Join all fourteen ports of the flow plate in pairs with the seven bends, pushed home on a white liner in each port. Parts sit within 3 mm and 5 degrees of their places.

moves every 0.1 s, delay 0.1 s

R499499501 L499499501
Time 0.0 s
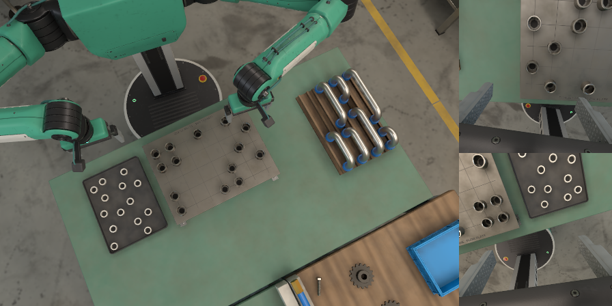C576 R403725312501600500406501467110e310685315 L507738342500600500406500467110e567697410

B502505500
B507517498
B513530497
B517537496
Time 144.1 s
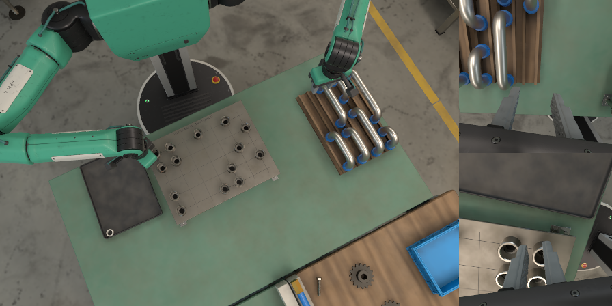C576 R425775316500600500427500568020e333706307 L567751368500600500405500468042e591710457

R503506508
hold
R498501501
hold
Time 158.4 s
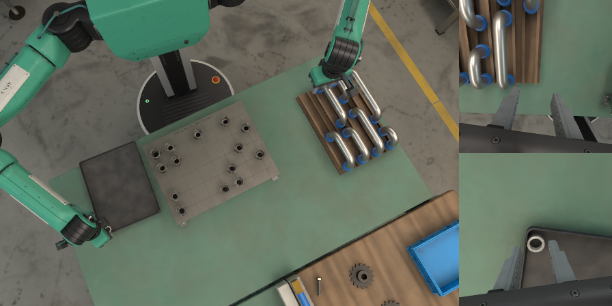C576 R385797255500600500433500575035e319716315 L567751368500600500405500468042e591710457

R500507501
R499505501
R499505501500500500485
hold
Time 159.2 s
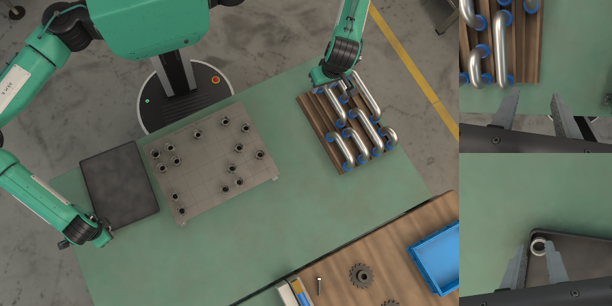C576 R386799254501600499434501575020e319717315 L567751368500600500405500468042e591710456

R498504503
R499498504e501495499
R501489506
R507480513
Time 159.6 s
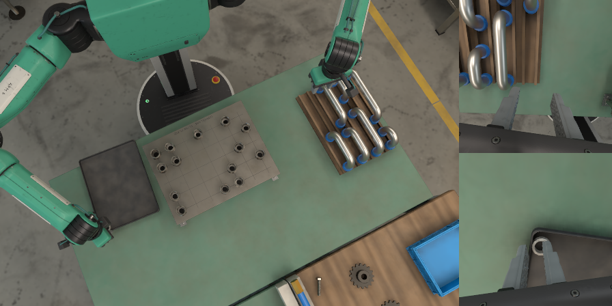C576 R385798255500600500434500575020e319716315 L567751368500600500405500468042e591711456

R514475524
R521478534
R525483540
R528486543
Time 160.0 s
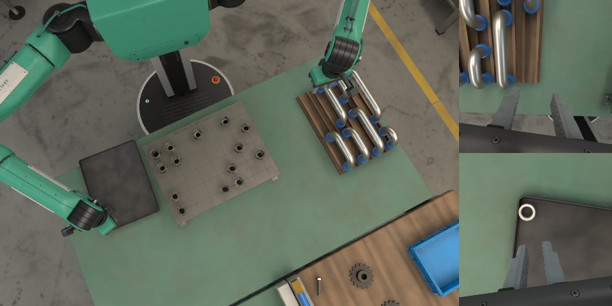C576 R393789267500600500434500575020e317712316 L567750368500600500405500468042e591711456

R528486544
R527486543e508491495
R528485543e511490493
R528485543
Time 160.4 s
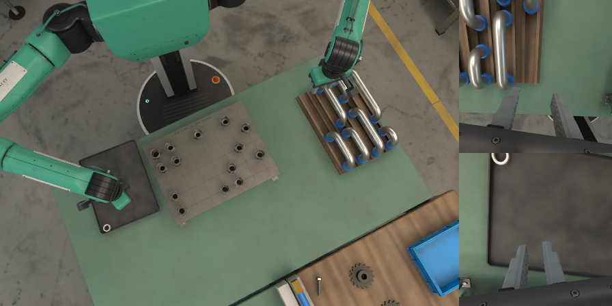C576 R405783285500600500434500575020e318709316 L567751368500600500405500468042e591711456

R527486543500500500500
R527487543
R528488543
R527492543
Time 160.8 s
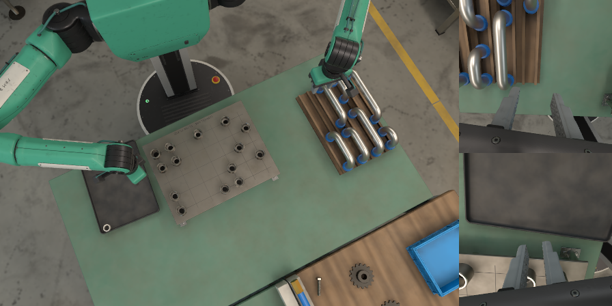C576 R417777305500600500434500575020e325707312 L567751368500600500405500468042e591711456

R524497540
R518503529
R510506517e515501493
R503504508
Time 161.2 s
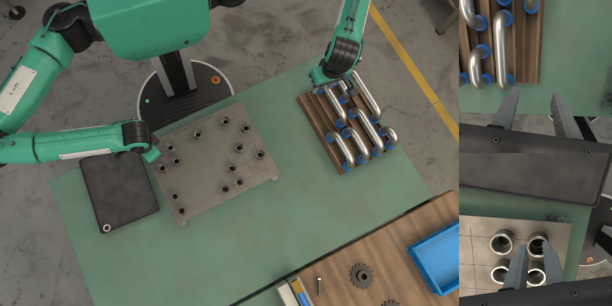C576 R427777319499600500434500575020e335706307 L567751368500600500405500468042e591711456

R500501503
hold
hold
R494499494500500500515
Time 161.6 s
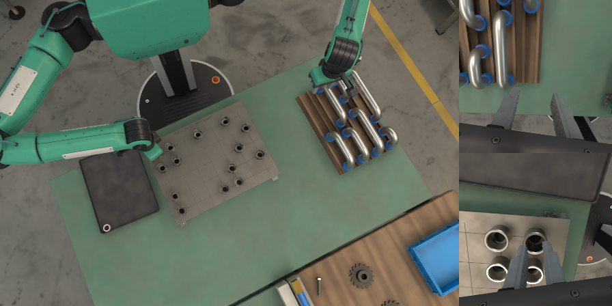C576 R427778320499600500434499575020e337706306 L567751368500600500405500468042e591710457

R488499486
R480500474
R473502464
R469506459
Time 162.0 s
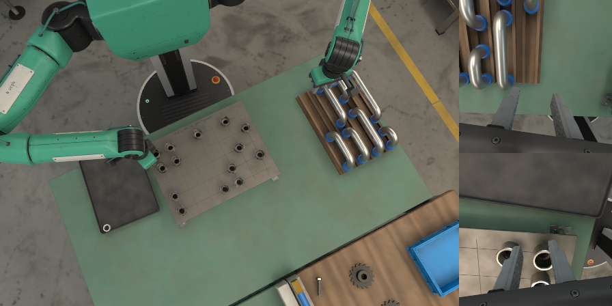C576 R422778312499600500434499575035e332706308 L567751368500600500405500468042e591710457

R468509457
R469510457
R470511457e486503509
R470511458e487502508
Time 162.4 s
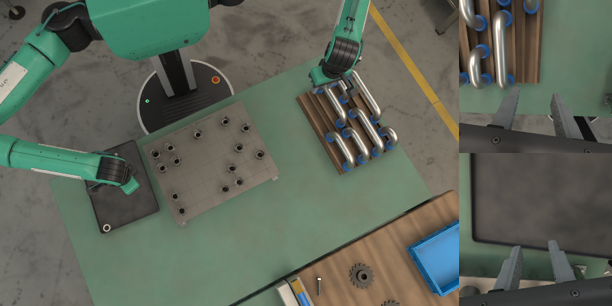C576 R408782292500600501434499575035e321709314 L567751368500600500405500468042e591710457

R469510458e491505506
R469511457e494505504
R470512458e497504502
R470511459
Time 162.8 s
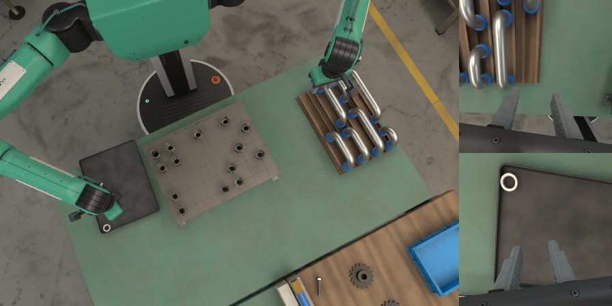C576 R395787273500600500434500575035e316711317 L567751368500600500405500468042e591710457

R472510462500500500500
R479508471
R487504482
R494501492
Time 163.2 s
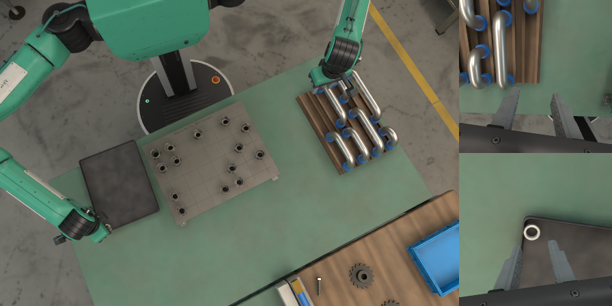C576 R385792258500600501434499575035e316713317 L567751368500600500405500468042e591710456

hold
hold
hold
hold
hold
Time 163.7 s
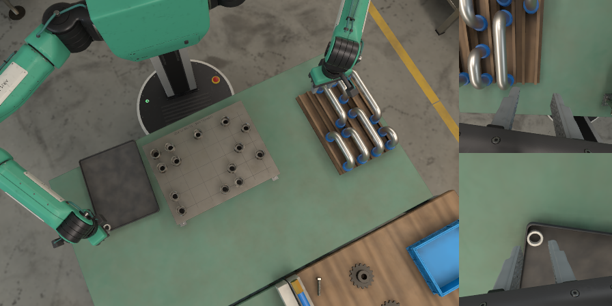C576 R384792257500600500434500575035e317713317 L567751368500600500405500468042e591710456

R499508501
R499516500
R499515500
R500511501
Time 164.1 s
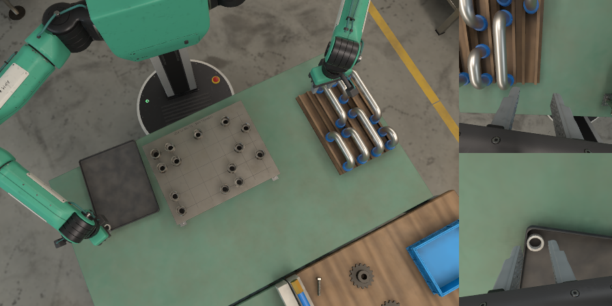C576 R384796256500600500434499575035e317715316 L567751368500600500405500468042e591710456

R500509502
R499507501
R499505501
R499505501500500500485
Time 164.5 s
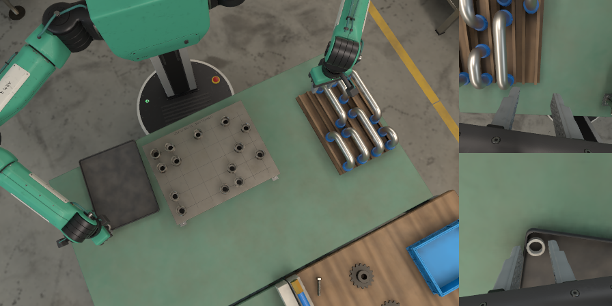C576 R384799256500600500434500575034e318716316 L567751368500600500405500468042e591710456

hold
hold
hold
R498504502
R498498503
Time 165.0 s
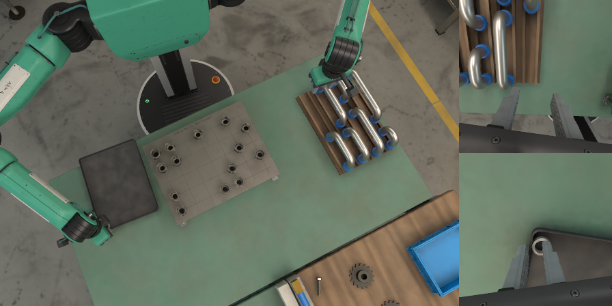C576 R385799256500600499434501575020e318716316 L567751368500600500405500468042e591710456

R500490505
R507480513
R515475523
R522478533e500488501
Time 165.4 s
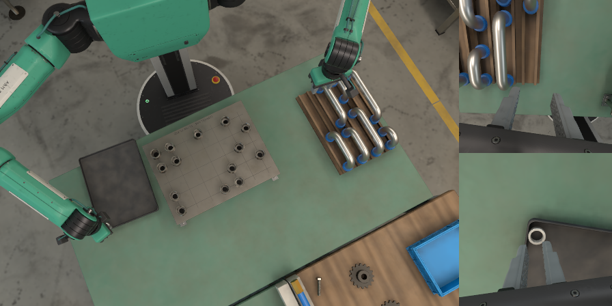C576 R387794260500600500434500575019e317715317 L567751368500600500405500468042e591710456

R526483540
R528485542
R528485542
R528485542
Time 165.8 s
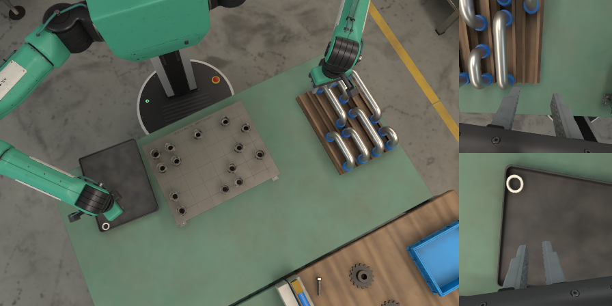C576 R398786277500600500434500575019e316711317 L567751368500600500405500468042e591711456

R528486542
R528486543
R528486542e518492489
R529486542e520490488
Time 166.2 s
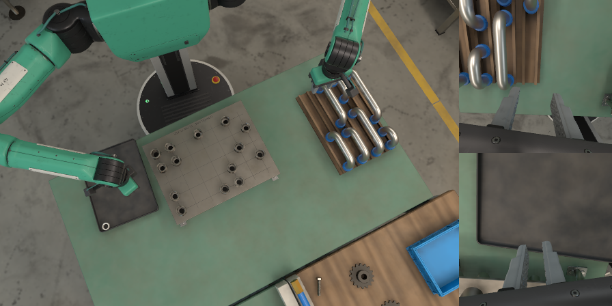C576 R410780296500600500434500575019e320709315 L567751368500600500405500468042e591711456

R528488542
R527493542500500500500
R525496538
R518503529
